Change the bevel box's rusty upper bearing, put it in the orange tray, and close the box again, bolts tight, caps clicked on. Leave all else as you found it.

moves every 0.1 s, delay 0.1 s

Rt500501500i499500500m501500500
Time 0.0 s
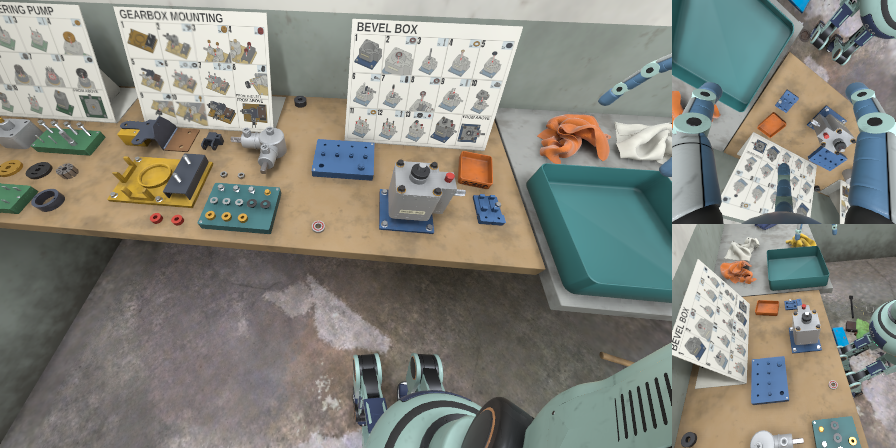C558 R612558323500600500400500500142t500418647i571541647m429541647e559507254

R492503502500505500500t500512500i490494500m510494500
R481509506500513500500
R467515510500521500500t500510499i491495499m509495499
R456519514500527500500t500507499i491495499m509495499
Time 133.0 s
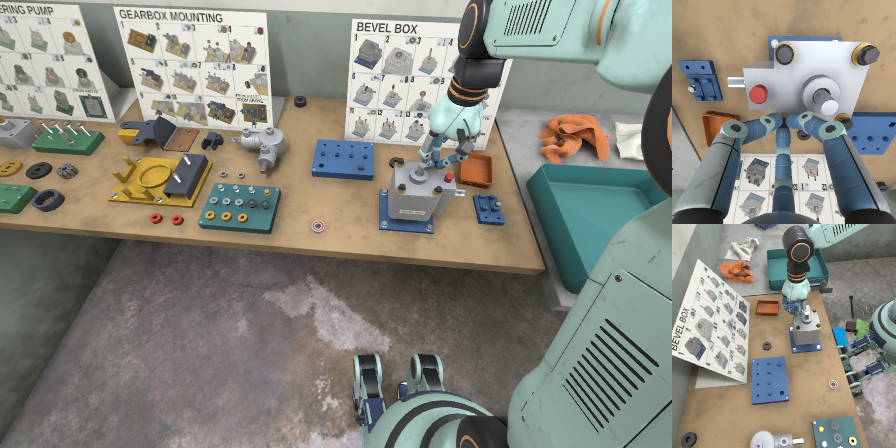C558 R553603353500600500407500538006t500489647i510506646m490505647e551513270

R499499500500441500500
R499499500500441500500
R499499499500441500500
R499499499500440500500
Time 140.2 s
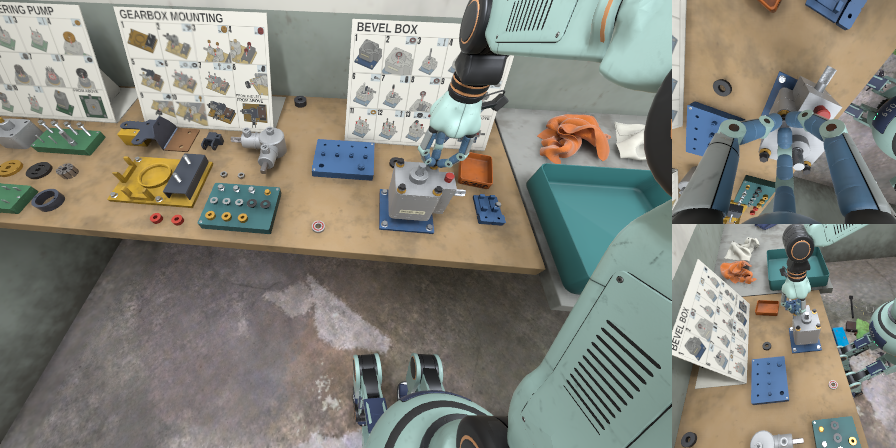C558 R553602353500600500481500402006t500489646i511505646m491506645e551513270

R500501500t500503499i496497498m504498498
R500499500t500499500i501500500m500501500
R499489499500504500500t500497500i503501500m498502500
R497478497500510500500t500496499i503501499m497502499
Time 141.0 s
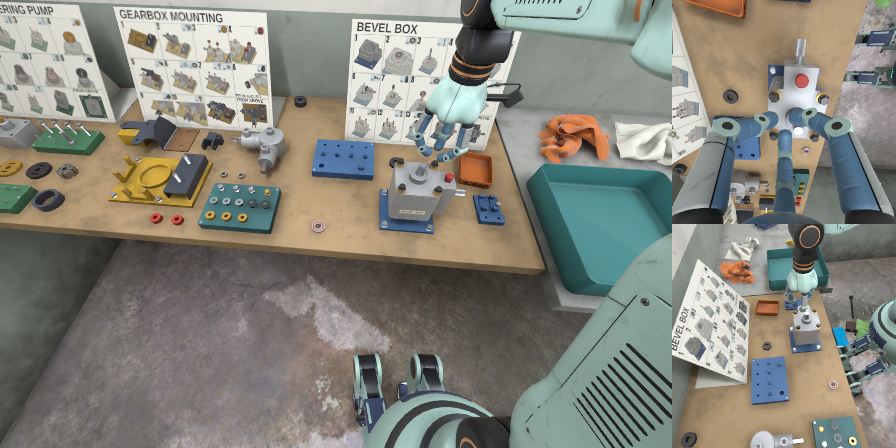C558 R547592348500600500435500424017t500483646i515507646m487508645e550510263

R490500492500519500500
R496500498i500501500
Rm499500500
hold
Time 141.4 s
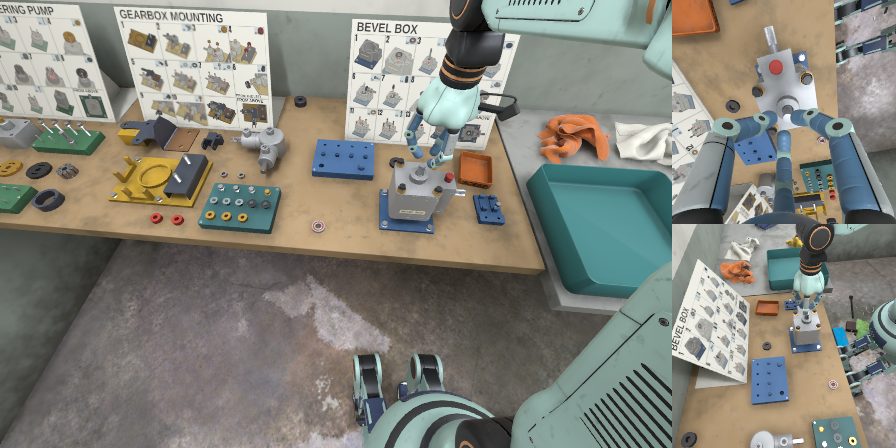C558 R544592346500600500423500436019t500482647i516508646m485509647e549509261

Rt500494500i505503500m495503500
R501500500t500482500i515509500m485509500
R501501500t500472500i524515500m475515500
R500503500500501500500t500466500i531518500m469518500
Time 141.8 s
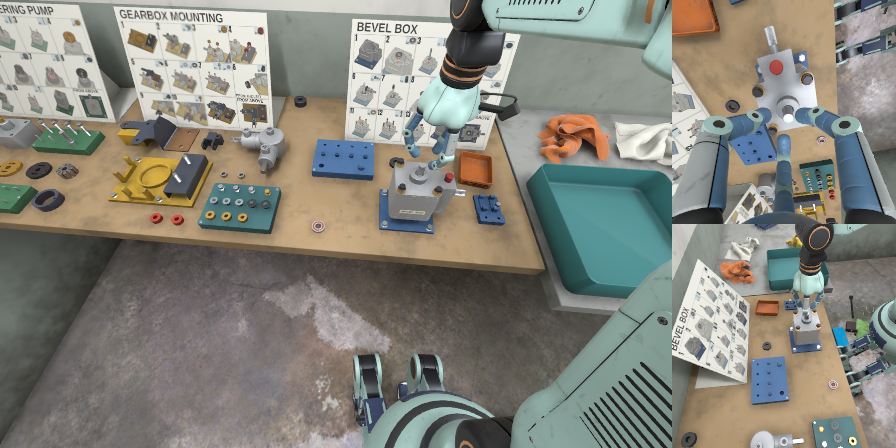C558 R544592346500600500423500436041t500470647i524514647m476514647e550509261

R500504500t500466500i533519500m467519500
R500508500t500476499
R500514500t500487499
R500519500
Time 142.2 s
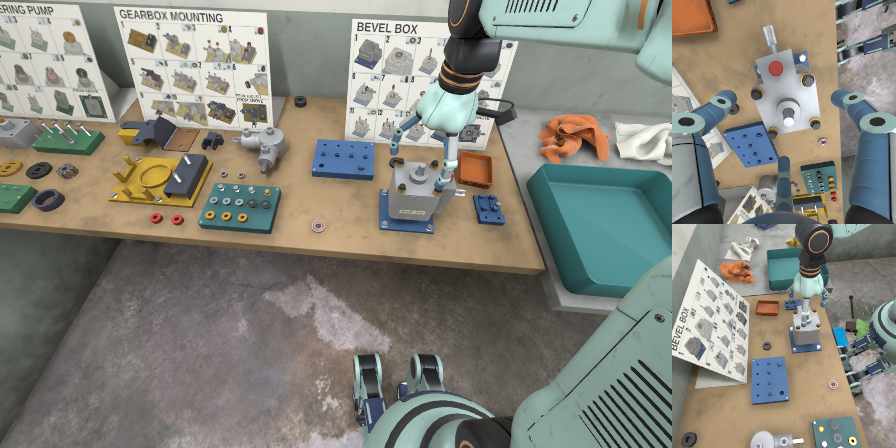C558 R544596346500600500423500437122t500431647i560535647m440535647e549509262

R500522500
R500525500
R500524501
R500521500
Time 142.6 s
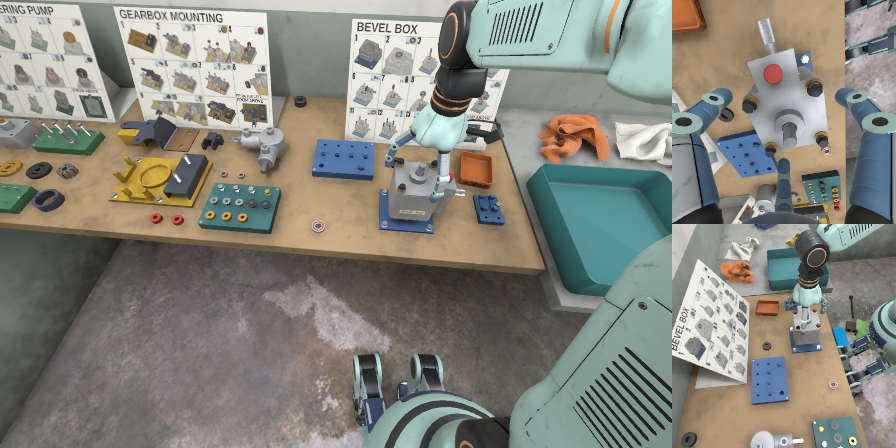C558 R544606346500600500423500437125t500429646i561535647m439535647e549511265

R500517500
R500512500
R500506500
hold
